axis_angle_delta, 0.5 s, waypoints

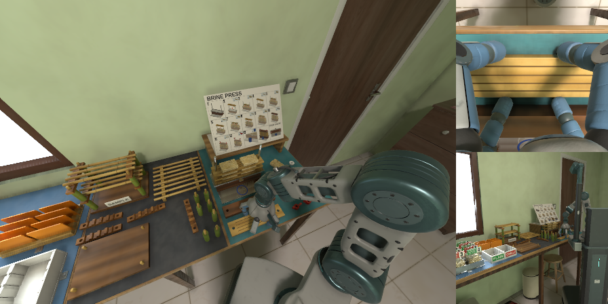R 314 195 20, 0 0 -100, -1 100 0, 85, tips 0 -53 157, 51 0 157, 0 51 157, -51 0 157. Base. Head 25 45. Camera 14 198 704, 64 30 -71, 42 -91 0

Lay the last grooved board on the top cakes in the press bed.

position: 0.0 0.0 0.0; gripper: 5.9; thumb: 0.0 0.9 -0.1; index: -1.0 0.0 -0.1; middle: 0.0 -1.0 -0.1; ring: 1.0 0.0 -0.1
base: 0.0 0.0 0.0
